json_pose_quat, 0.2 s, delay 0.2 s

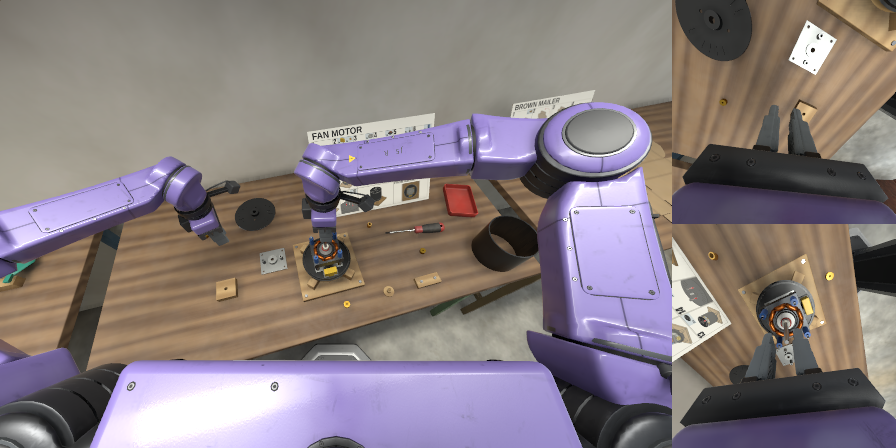R 418 26 212, 0 0 -100, -100 -3 0, 27. L 426 306 172, 0 0 -100, -87 -50 0, 17. Base. Head 0 57. Camera 119 1 713, 54 0 -84, 0 -100 0
{"right": {"position": [0.418, 0.026, 0.212], "rotation": [0.001, 0.717, -0.697, 0.001], "gripper": 0.027}, "left": {"position": [0.426, 0.306, 0.172], "rotation": [0.002, -0.866, 0.500, 0.001], "gripper": 0.017}, "base": [0.000, 0.000, 0.000], "head": [0.002, 1.001]}

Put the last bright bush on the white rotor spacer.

{"right": {"position": [0.461, -0.016, 0.197], "rotation": [0.001, 0.856, -0.517, 0.000], "gripper": 0.034}, "left": {"position": [0.426, 0.305, 0.172]}, "head": [0.002, 0.999]}
